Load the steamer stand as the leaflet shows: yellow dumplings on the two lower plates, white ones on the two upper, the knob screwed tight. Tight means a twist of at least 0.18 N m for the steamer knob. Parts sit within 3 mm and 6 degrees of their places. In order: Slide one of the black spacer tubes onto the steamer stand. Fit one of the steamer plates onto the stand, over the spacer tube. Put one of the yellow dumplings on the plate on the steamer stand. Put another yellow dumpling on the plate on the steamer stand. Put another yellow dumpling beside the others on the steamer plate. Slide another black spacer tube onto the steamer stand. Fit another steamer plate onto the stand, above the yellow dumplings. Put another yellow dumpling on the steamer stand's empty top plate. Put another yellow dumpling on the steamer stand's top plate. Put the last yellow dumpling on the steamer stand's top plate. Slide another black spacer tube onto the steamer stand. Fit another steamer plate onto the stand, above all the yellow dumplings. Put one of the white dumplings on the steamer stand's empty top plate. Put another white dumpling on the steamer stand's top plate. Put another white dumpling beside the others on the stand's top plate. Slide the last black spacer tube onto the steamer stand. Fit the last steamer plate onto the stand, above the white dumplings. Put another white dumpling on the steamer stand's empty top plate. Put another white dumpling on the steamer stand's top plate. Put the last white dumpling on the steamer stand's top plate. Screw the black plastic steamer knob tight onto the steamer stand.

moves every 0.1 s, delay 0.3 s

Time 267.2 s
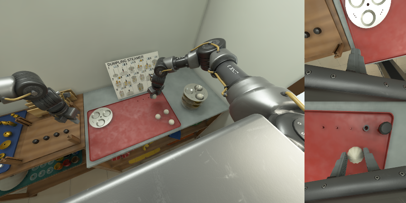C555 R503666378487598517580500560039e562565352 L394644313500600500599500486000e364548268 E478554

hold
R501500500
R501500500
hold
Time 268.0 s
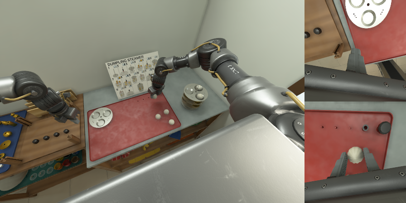C555 R504666378488598517580500560039e562565352 L394644313500600500599500486000e364548268 E478554

R539482501
R550478501
R557475500
R558475500
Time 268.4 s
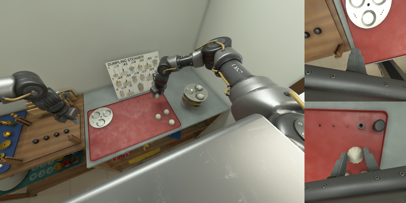C555 R511663378488598517580500560039e570563351 L394645313500600500599500486000e364548268 E478554

R556475500
R556475501e550480482
R556475501
R557475501
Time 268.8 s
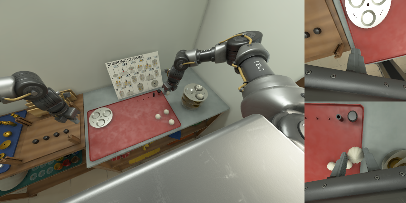C555 R532653378487598517580500560039e591556347 L394644313500600500599500486000e364548268 E478554

R557476501
R555480501
R543499501
R529520500
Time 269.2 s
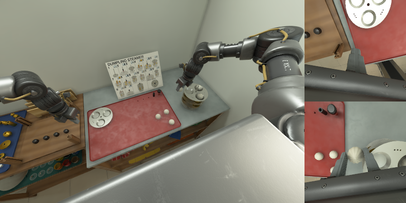C555 R557642379487598517580500560039e610549338 L394644313500600500599500486000e364548268 E478554

R514528500
R505522501
R500511500
hold
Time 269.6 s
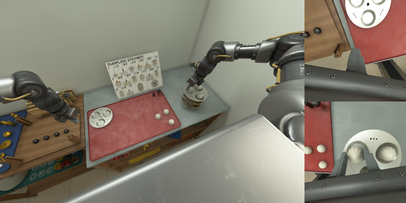C555 R567648379488598516580500560039e617552332 L394644313500600500599500486000e364548268 E478554

R500500499
hold
hold
hold
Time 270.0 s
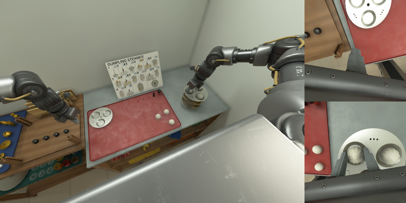C555 R567650379488598517580500560039e617553333 L394644313500600500599500486000e364548268 E478554

hold
R499499500
hold
hold
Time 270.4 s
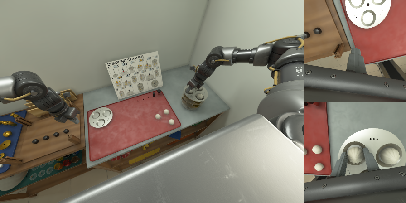C555 R567650379488598517580500560039e617553333 L394644313500600500599500486000e364548268 E478554

R499500500
hold
hold
R500500500500500500515
R500499500500500500513
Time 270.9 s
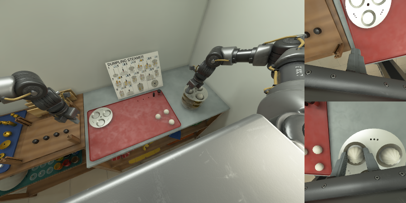C555 R566650379488598517580500560039e617553333 L394644313500600500599500486000e364548268 E478554

hold
hold
R500493500
R500481500e504489497
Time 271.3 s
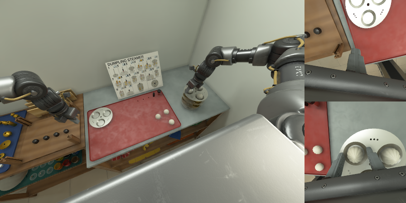C555 R566650379488598517580500560052e617553333 L394644313500600500599500486000e364548268 E478554

R491477502503504501500e501488499
R477486504506509501500
R464501507509514501500
R458511510511517502500
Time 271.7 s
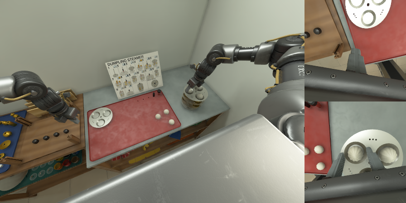C555 R565644380487597519582499558052e617550332 L394644313500600500599500486000e364547268 E478554

R457515510512517502500
R457516510512517502500
R458515509512517502500
R459516509512517502500
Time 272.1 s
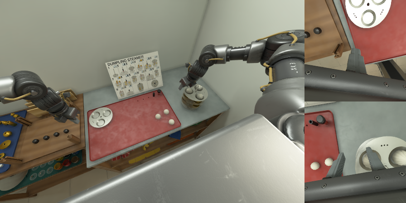C555 R549648383491593535592494539052e609553339 L394644313500600500599500486000e364547267 E478554

R459516509512518502500e445516521
R458516509512518502500
R459515509512517502500
R460515508511517501500
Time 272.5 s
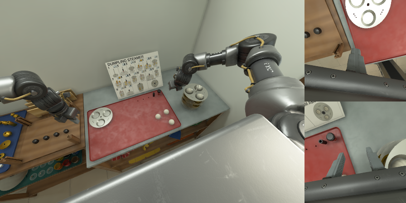C555 R533654387499587550599493515052e590560347 L394644313500600500599500486000e364548268 E478554

R460515508512517501500
R459515508512517502500
R459517508512517502500
R460519508512517502500
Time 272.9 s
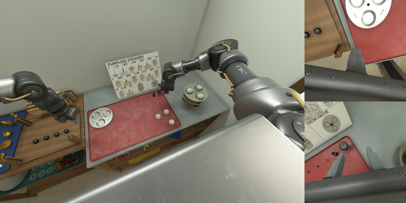C555 R520659389508579560600494495052e566568351 L394644313500600500599500486000e364548268 E478554

R467523506510515501500
R479525504507510500500
R490520502503505500500
R498511501
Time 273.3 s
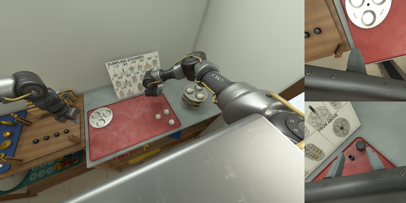C555 R505666392520570568596499473052e542580347 L394644313500600500599500486000e364548268 E478554

hold
hold
R500500500
R500500500501500500481
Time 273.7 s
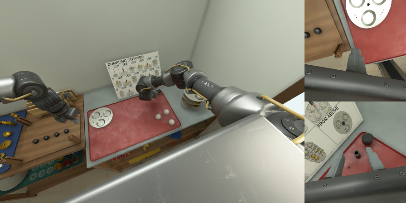C555 R502672393523568569595500469052e536585344 L394644313500600500599500486000e364548268 E478554

R500500500
hold
hold
hold
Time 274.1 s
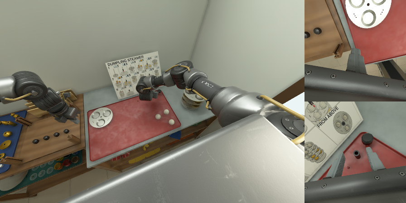C555 R503672393523568570595500469052e536585344 L394645313500600500599500486000e364548268 E478554

hold
hold
hold
R500501501
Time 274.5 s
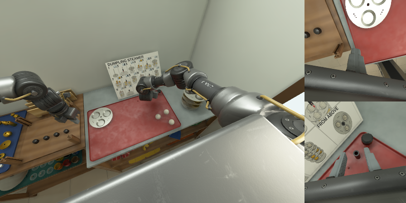C555 R503672393523568570595500469033e536585344 L394644313500600500599500486000e364548268 E478554

R501509504
R503518507
R503523508
R503521507
R502513505
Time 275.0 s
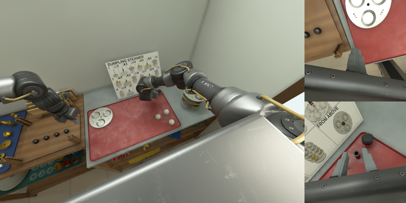C555 R503675394523568570595500469033e536587343 L394644313500600500599500486000e364548268 E478554

R501505502
R500501500
hold
hold
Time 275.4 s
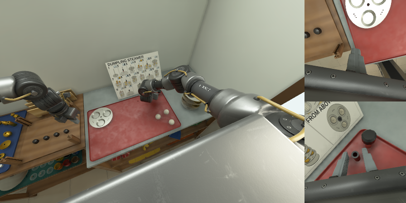C555 R504681396523568570595500469033e535590341 L394644313500600500599500486000e364548268 E478554

hold
hold
hold
R501500499
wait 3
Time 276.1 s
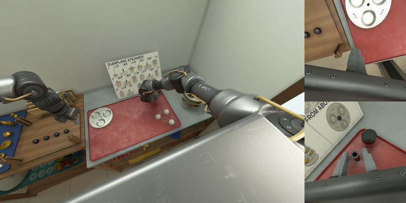C555 R504681396523568570595500469033e535590341 L394644313500600500599500486000e364548268 E478554

R500499500500500500476
hold
hold
hold
hold
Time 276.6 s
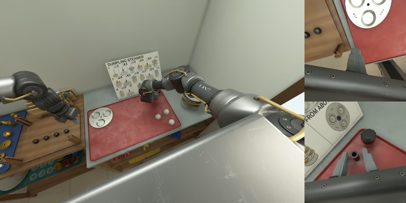C555 R504681396523568570595500469019e535590342 L394644313500600500599500486000e364548268 E478554

hold
R500499500
R500491500
R501480500
R502465500e509476512
R506455499500499500500
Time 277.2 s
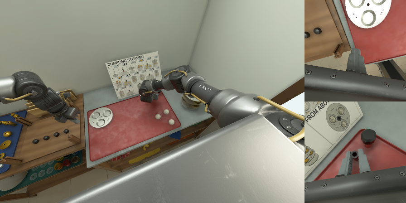C555 R504680396523568570595500469016e535589342 L394644313500600500599500486000e364548268 E478554

R519451496499497500500
R532456492499494499500
R536466492500494499500
R531478493500494500500
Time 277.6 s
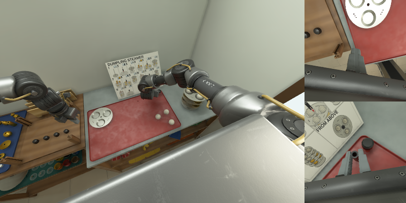C555 R507665395521568570596501471016e542579347 L394645313500600500599500486000e364548268 E478554

R518489496
hold
hold
hold
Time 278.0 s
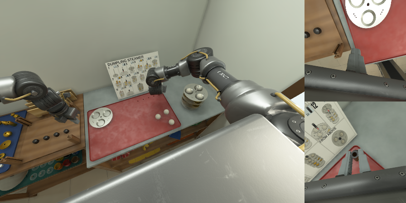C555 R517655393515568571598501478016e557572351 L394644313500600500599500486000e363548268 E478554

hold
R511494497500498500500
R522487495500496500500 L502500501
R536478492500493500500 L506505509502500500500
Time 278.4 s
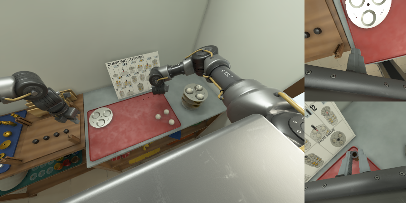C555 R518655393516568571598500478016e558572351 L394645313500600500599500486000e364548268 E478554

R545473489500491500500e562474497 L511512520503500500500
R551470488500490500500e573470491 L518519533505500500500
R552469488500490500500 L523524541506500499500
R552469488500490500500 L525526545508500499500
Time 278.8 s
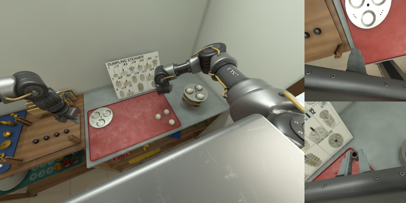C555 R529648390510568573599500486016e573566351 L396646316500600502599500486000e366549270 E478554

R552468487500489500500 L524528546508500499500
R551469486500489500500 L524527546508500499500
R553470486500490501500 L525528545508500499500
R555478486500491501500 L522533540508500499500
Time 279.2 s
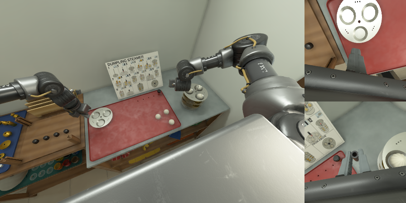C555 R546638386502568573600500498016e604556341 L403655330501600509599500486000e375557279 E478554

R555487487501493501500 L518538532507500500500
R547497489501496500500 L510537520
R535502492 L505530510
R518503496 L500518503
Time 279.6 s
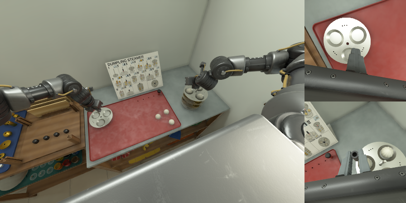C555 R569628380492569572599500511016e634555316 L412668347503598518599500486000e387568287 E478554

hold
hold
hold
hold
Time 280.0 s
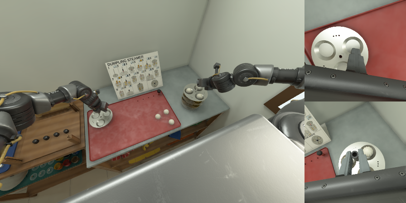C555 R578628378491568573599500512016e641555305 L414676350502598520599500486000e392574289 E478554

R501501499 L500509500
R501502500 L500518501
R500505500 L505524499
R500508500 L511519499
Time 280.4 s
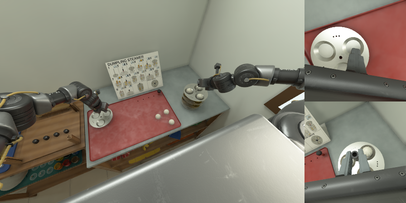C555 R578629378491568573599500512016e641555305 L414676350502598520599500486000e392575288 E478554

R500513500 L523512496
R500517500 L530504496
R500526500 L536501493
R500532500 L537501492500500499500
